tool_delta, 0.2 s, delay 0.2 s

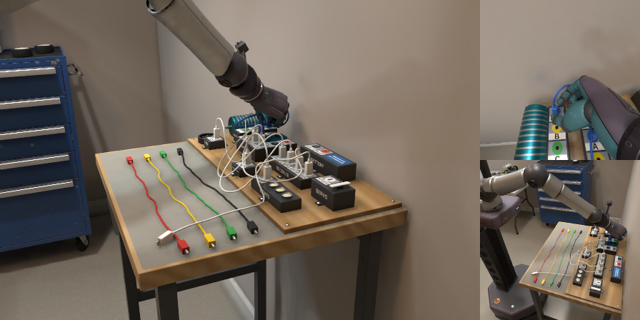R 70 303 1154, -9 75 66, 100 8 5, 10, tips 15 30 124, 15 65 126, 6 45 73, -10 41 66, -22 39 59. Base. Camera 1190, -1 34 94, 100 2 0

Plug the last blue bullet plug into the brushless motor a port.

R506467421496488504495t500502500i500497500m500499500r500499500l500500500 B500500500
